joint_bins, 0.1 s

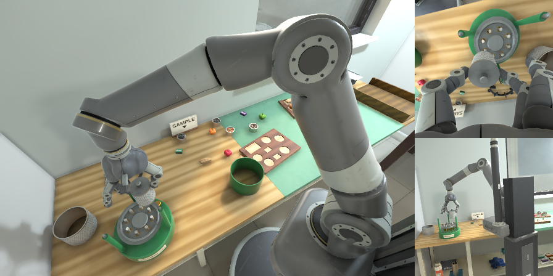R joints -6 29 32 90 -38 77 -36, 561 284 238, 0 0 -100, 55 83 0, 59, tips 0 -43 175, 30 96 176, 0 40 178, -30 96 176. Torso joints 736. Camera 184 353 767, 48 -50 -72, -74 -67 -4

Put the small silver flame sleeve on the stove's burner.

121 131 128 126 127 126 136 75 128 128 128 128 128 128 128 128 128 128 128 128 128
